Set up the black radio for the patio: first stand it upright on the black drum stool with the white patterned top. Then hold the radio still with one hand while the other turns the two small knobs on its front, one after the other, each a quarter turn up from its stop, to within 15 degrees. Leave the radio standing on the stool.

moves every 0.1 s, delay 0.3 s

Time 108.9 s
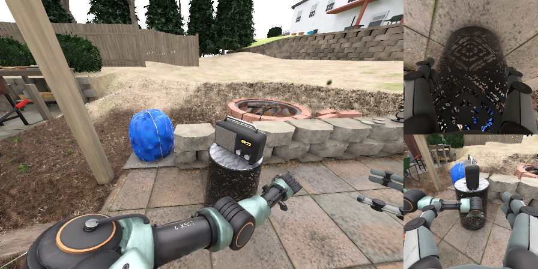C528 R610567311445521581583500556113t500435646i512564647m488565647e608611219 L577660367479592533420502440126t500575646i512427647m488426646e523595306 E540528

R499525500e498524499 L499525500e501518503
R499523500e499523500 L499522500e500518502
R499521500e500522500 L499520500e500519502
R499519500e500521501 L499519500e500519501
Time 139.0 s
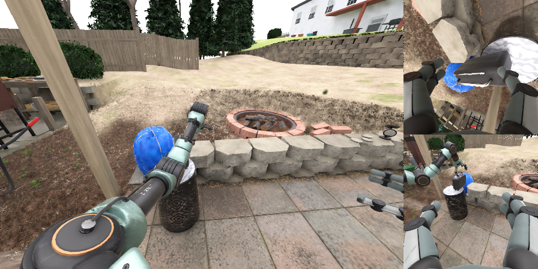C528 R609567310445521581583500556113t500435646i512564647m488565647e608611218 L495597436492587549463543417096t500558645i512445646m488445646e472588345 E540528

L471492506502516503500t500492500i500512500m500512500
L472496506502515503500t500491500i500512500m500512500
L475498507502515503500t500491500i500512500m500512500
L478501506503514503500t500491500i500506500m500505500
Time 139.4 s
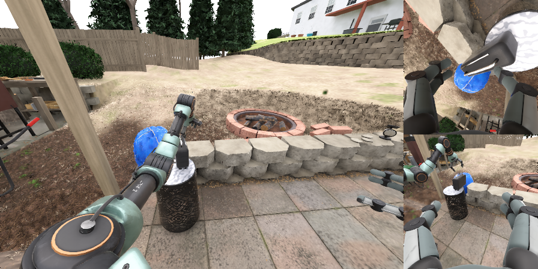C528 R609567310445521581583500556113t500435646i512564647m488565647e608611218 L483590437500587550444541428075t500551645i512459647m488459647e461584347 E540528

L480503505503515502500t500488500i500505500m500505500
L483504504503515502500t500488500i500504500m500504500
L484505504503515503500t500488500
L484506503503514503500t500494499i500507499m500507499
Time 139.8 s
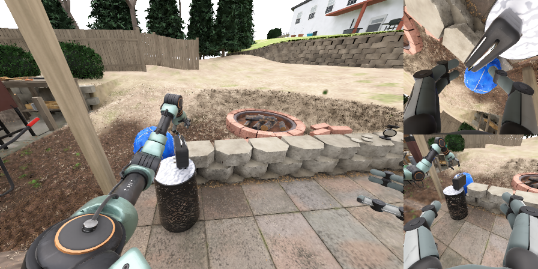C528 R610567310445521581583500556113t500435646i512564647m488565647e608611218 L472589441507585552428540443052t500541646i512472647m488472647e449583347 E540528

L486506503503513502500t500497500i500501500m500501500
L487505503503513502500t500493498i500506498m500506498
L490503502502511502500t500498500i500498500m500498500
L492502500501508501500
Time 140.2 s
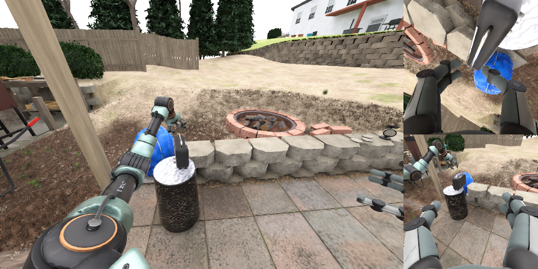C528 R610567310445521581583500556113t500435646i512564647m488565647e608611218 L466592443515583553417540462035t500528645i512476647m488476647e440583345 E540528

Lt500502501
L498499499
hold
hold
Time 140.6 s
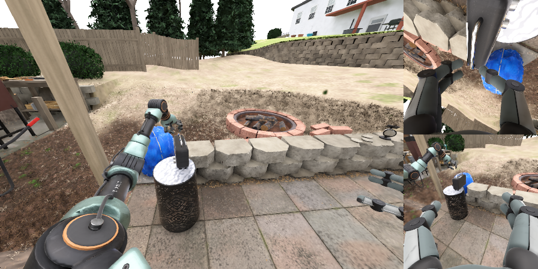C528 R610567310445521581583500556113t500435646i512564647m488565647e608611218 L462594444522582552411538477030t500524645i512477646m488477646e435582344 E540528

hold
hold
hold
L501498498
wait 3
L501504502500500501500
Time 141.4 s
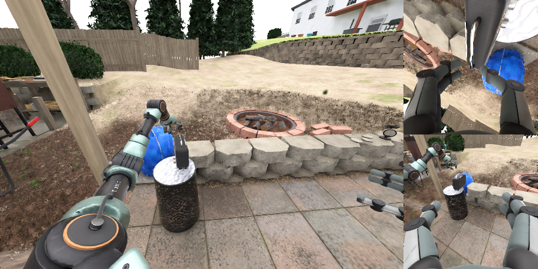C528 R610567311445521581583500556113t500435646i512564647m488565647e608611218 L461594444522582552411539477032t500526645i512476646m488476646e435582344 E540528

L502510506499500501500
L504518511
L504523514499500501500
L504527516498499501500
L505527516498499501500
